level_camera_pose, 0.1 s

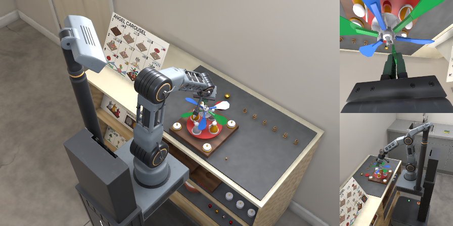R 134 1215 1135, 11 89 44, -97 1 23, 7. Base. Camera 1421, -2 76 65, 100 2 0
R534804534511589544403501523007 B500500500

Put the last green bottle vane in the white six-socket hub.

R532805534510589544402500522006
